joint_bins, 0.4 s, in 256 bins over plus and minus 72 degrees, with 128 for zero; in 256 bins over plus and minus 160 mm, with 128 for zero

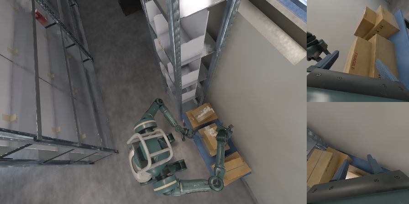R joints 89 20 -94 76 68 -46 30, 655 -4 309, 58 37 -72, 56 -83 3, 56. L joints 44 43 -89 117 -47 -31 20, 436 -4 216, 69 -71 -14, -24 -4 -97, 110. Torso joints 164. Base. Camera 214 -133 1619, -2 41 -91, 92 -35 -19

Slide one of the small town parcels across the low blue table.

124 122 131 113 149 114 150 130 112 119 130 115 90 116 134 255 128 128 128 128
